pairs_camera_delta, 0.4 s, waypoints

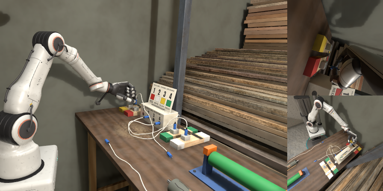R -44 39 1325, 88 48 -7, 22 -26 94, 0, tips 25 53 154, 26 80 157, 9 64 90, -15 61 80, -31 59 72. Base. Camera 443, 5 -97 -24

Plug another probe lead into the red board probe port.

position x=-2 y=+8 z=+1 rotation rx=+0.0 ry=+0.0 rz=-0.1 grip=+1 thumb thumb_x=+1 thumb_y=+8 thumb_z=-3 index index_x=+2 index_y=-8 index_z=-4 middle middle_x=+0 middle_y=+0 middle_z=+1 ring ring_x=+0 ring_y=+0 ring_z=+0 little little_x=+0 little_y=+0 little_z=-1 | base forward=+0 left=+0 turn_left=+0.0
